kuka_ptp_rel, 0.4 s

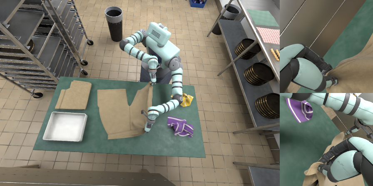R joints 125 17 -69 97 102 -82 83, 372 219 204, 0 0 -100, 58 82 0, 0, tips 14 38 101, 18 49 106, 3 44 104. L joints 64 64 -19 75 74 -106 80, 660 472 117, 0 0 -100, -80 -61 0, 0, tips 13 -28 105, 18 -41 105, 4 -40 105. Torso joints 144. Base. Camera 858 521 1147, -32 -29 -90, -76 65 7

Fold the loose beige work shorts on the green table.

R: PTP_REL {A1 0.12, A2 2.93, A3 1.17, A4 -0.18, A5 2.56, A6 -0.93, A7 -2.12}
L: PTP_REL {A1 2.93, A2 -1.29, A3 -0.88, A4 -2.13, A5 -0.42, A6 -1.38, A7 0.13}
L: GRIP(0.0)
